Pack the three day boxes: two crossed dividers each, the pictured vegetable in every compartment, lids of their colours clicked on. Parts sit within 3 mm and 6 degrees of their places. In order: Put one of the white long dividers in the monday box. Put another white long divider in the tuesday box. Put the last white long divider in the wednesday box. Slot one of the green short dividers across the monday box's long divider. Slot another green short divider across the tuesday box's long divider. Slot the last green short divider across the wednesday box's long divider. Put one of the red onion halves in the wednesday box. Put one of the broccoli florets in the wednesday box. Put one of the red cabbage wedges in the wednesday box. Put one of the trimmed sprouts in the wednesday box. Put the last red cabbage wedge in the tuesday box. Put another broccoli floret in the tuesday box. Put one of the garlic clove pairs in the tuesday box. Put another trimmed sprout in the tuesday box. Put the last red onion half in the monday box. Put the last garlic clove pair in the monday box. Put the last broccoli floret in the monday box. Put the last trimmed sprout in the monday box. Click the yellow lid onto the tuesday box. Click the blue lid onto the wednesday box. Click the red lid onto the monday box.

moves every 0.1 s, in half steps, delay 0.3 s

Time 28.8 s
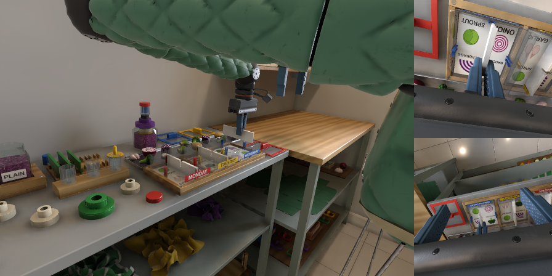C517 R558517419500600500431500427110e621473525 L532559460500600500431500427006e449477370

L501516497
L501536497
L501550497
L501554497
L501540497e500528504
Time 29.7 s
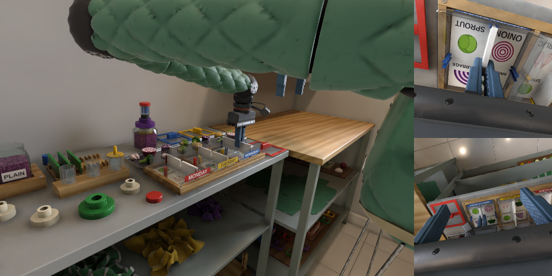C517 R558517420500600500431500427110e621473525 L532572460500600500432500427006e449484371

L500498496
L499498498
hold
hold
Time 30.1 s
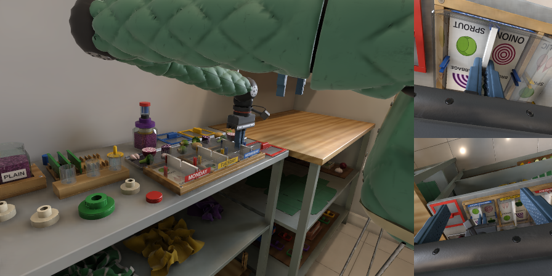C517 R558517419500600500431500427110e621473525 L532573460500600500432500427006e449485371

hold
L501498497500500500512
hold
hold
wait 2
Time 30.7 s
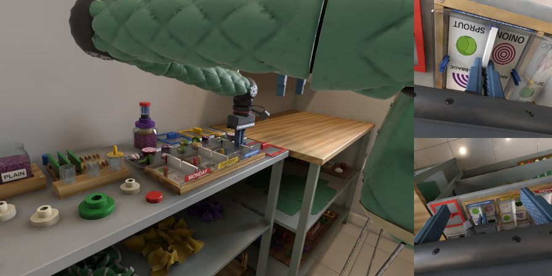C517 R558517419500600500431500427110e621473525 L531573460500600500432500427006e449485371

hold
hold
L501474497
L496452495
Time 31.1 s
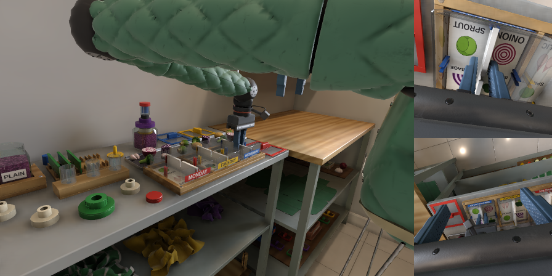C517 R558517419500600500431500427110e621473525 L532574460500600500432500427018e449485371

L474446485
L449452474
L422468467e467486429
L407486462e465496419
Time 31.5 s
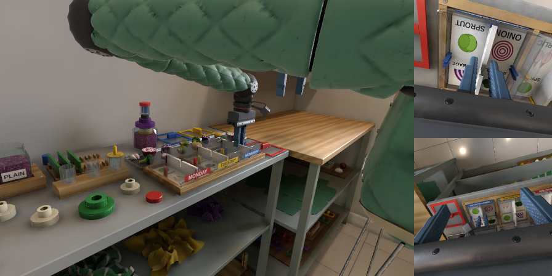C517 R558517420500600500431500427110e621473525 L531569460500600500431500427018e449482370

L398496457e467500416
L401498458500502500500
L404496459
L404496459
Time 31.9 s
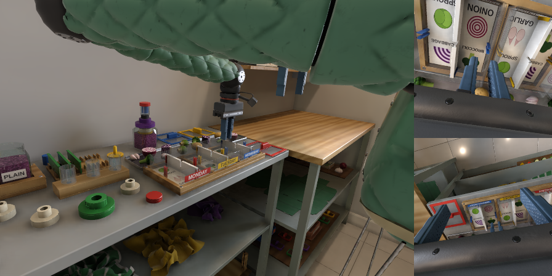C517 R558517419500600500431500427110e621473525 L516562454500600500431500427018e442478356

L403498458e481502423
L400498457
L404496459
L404500459
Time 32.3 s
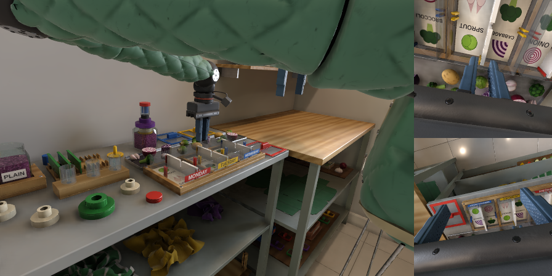C517 R558517419500600500431500427110e622473525 L497562446500600500431500428018e436479336

L402498460500502500500e494506441
L404498461e496500447
L404496461
L404496459
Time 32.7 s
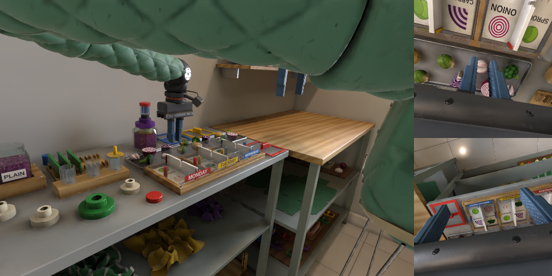C517 R558517419500600500431500427110e622473525 L472562436500600500431500428018e433479319

L404496461
L404498461499502503500e500510465
L402498460e501506467
L402496460e501504473
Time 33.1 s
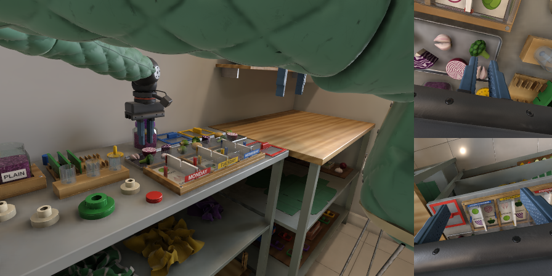C517 R558517419500600500431500427110e622473525 L450562427501600500430501428018e433480304

L404498461500500500500e501510478
L407498462e501512482
L417502466e500510491
L433508473501502502500e499510503
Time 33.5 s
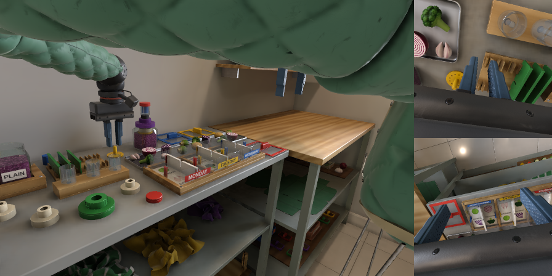C517 R557517419500600500431500427110e622473525 L428562419500600500429500429018e433480295

L453512482
L475514489
L494508496
L500500500
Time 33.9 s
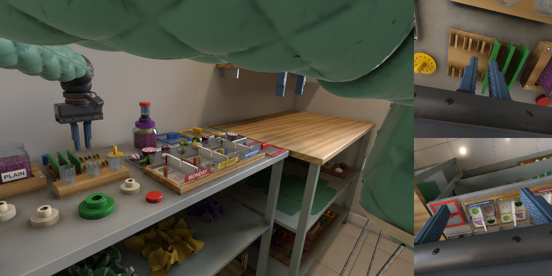C517 R557517419500600500431500427110e622473525 L410564411500600500429501430018e433482289

hold
hold
hold
hold
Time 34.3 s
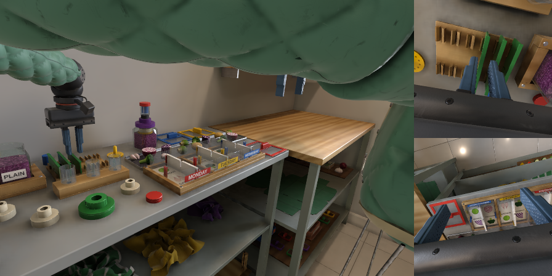C517 R557517419500600500431500427110e622473525 L406566410500600501429500430018e433483288

L504496500
L505496502
L505494502
hold
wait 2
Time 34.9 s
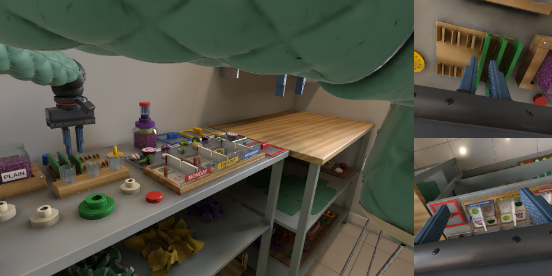C517 R557517419500600500431500427110e622473525 L406566410500600501429500430018e433483288

L503518501
L503538501
L503540501
L503530501
L502514499
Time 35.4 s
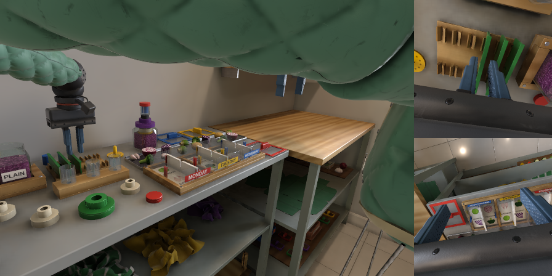C517 R558517419500600500431500427110e622473525 L406568410500600501429500430018e433484289

L504500498
hold
hold
L502496499500500500482
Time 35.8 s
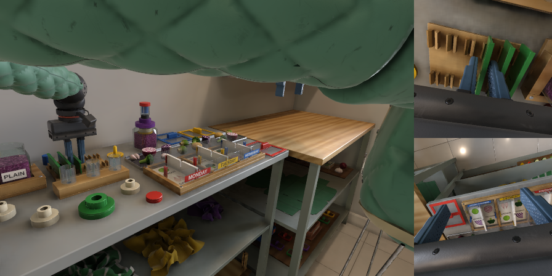C517 R557517419501600500431500427110e622473525 L406575410500600501429500430018e433487290

hold
hold
hold
L503492501
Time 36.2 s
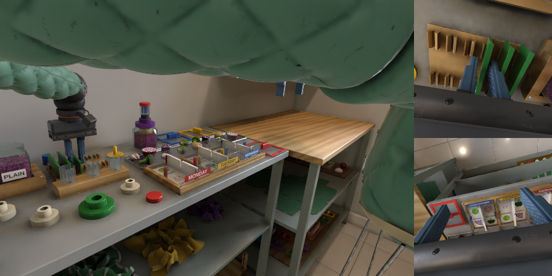C517 R557517419500600500431500427110e622473525 L406575410500600501429500430018e433487290

L503472501
L504446500e500480509
L511426500500508500500e501472506
L522418499498520501500e501474506
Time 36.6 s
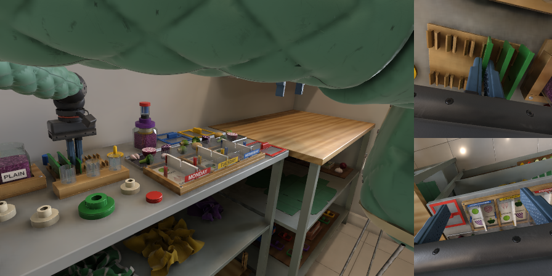C517 R557517419500600500431500427110e622473525 L406575410500600501429501430006e433487290

R504498500 L536434497498530501500e501482506
L548452499500534500500
L556474499500536500500
L565486498499538498500
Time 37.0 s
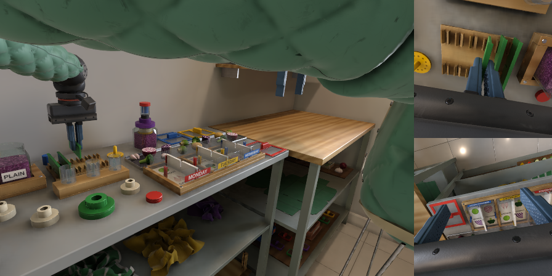C517 R558517419500600500431500427110e622473525 L408561410500600500424500435006e434481288

L566496497499536498500
L569498498500536500500
L570496500500538500500e499496512
L570496500500538500500
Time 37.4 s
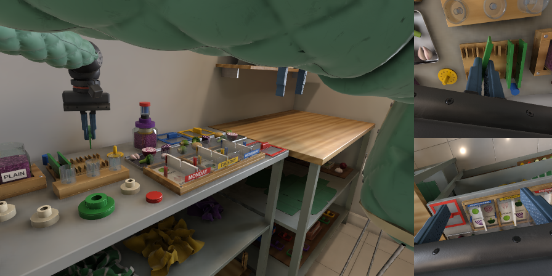C517 R558517419500600500431500427110e622473525 L420555410500600500409500458006e434479285

L567496499500536500500
L569498498499538498500
L569496498499538498500
L566496497500536500500
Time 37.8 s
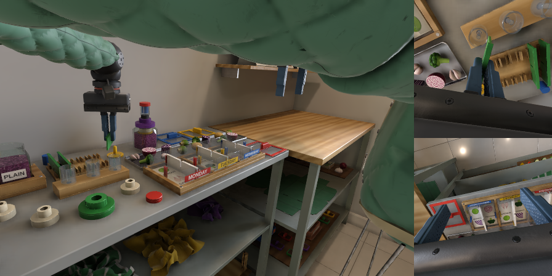C517 R558517419500600500431500427110e622473525 L434555410500600500401500484006e434478285

L566496497500536500500
L569496498500538500500e497500523
L567498499500536500500e497496523
L567498499500536500500e497498523
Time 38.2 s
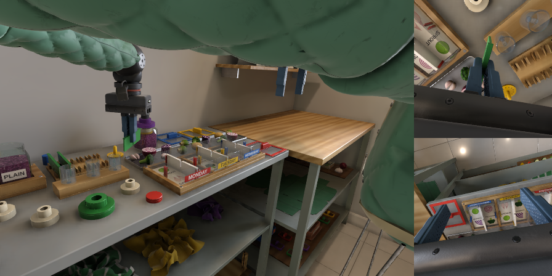C517 R557517419500600500431500427110e622473525 L448555409500600500401500513006e434479285

L567498499500538500500e497504528
L567498499500536500500e496502526
L567504499499536498500e495504528
L563510499499534498500e496506530
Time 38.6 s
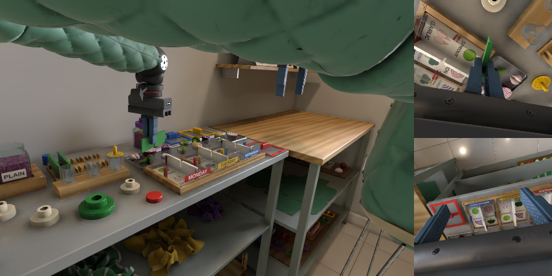C517 R558517419500600500431500427110e622473525 L461555409500600500407500536006e434478288

L546514500500526500500
L528516499500516500500
L514510498
hold
